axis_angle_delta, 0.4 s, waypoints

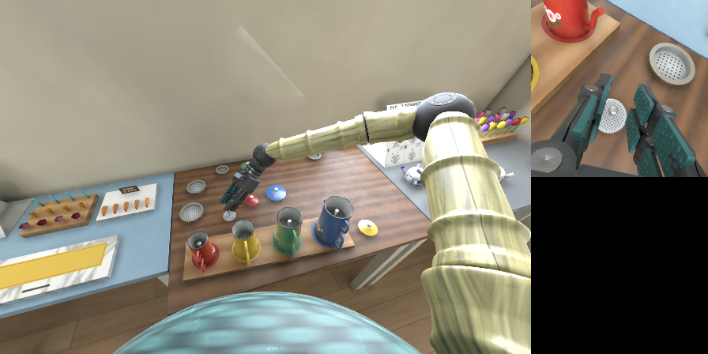R 600 122 878, -36 61 -71, 86 51 0, 28. Base. Camera 131 -3 1490, 70 -2 -71, -3 -100 0

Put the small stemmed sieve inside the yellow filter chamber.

position: -0.8 1.2 -1.4; rotation: 0.12 -0.01 -0.99 0.5
base: 0.0 0.0 0.0
